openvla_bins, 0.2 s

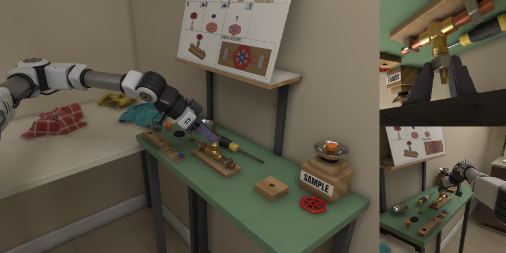R 62 24 866, 73 57 39, -17 -40 90, 30. Camera 485, -4 -90 -42

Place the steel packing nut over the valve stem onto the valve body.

128 131 129 128 128 128 0
